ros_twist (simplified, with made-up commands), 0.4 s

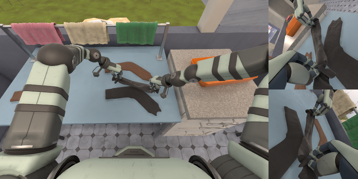R 487 -118 918, 0 0 -100, 74 67 0, 0, tips 13 40 101, 19 49 106, 5 49 106, -10 43 102. L 574 106 918, 0 0 -100, -12 99 0, 0, tips 16 -42 101, 18 -53 107, 4 -45 105, -10 -41 102. Base. Head 0 57. Camera 125 -1 1478, 54 0 -84, 0 -100 0

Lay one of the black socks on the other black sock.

right_twist: {linear: {x: 0.032, y: -0.013, z: -0.041}, angular: {x: 0.00, y: 0.00, z: 0.00}}
right_gripper: {position: 0.000}
right_thumb: {thumb_x: 0.000, thumb_y: 0.000, thumb_z: 0.000}
right_index: {index_x: 0.000, index_y: 0.000, index_z: 0.000}
right_middle: {middle_x: 0.000, middle_y: 0.000, middle_z: 0.000}
right_ring: {ring_x: 0.000, ring_y: 0.000, ring_z: 0.000}
left_twist: {linear: {x: 0.031, y: -0.012, z: -0.042}, angular: {x: 0.00, y: -0.01, z: 0.02}}
left_gripper: {position: 0.000}
left_thumb: {thumb_x: 0.000, thumb_y: 0.000, thumb_z: 0.000}
left_index: {index_x: 0.000, index_y: 0.000, index_z: 0.000}
left_middle: {middle_x: 0.000, middle_y: 0.000, middle_z: 0.000}
left_ring: {ring_x: 0.000, ring_y: 0.000, ring_z: 0.000}
cmd_vel: {linear: {x: 0.000, y: 0.000}, angular: {z: 0.000}}
head: {pan: 0.00, tilt: 0.00}
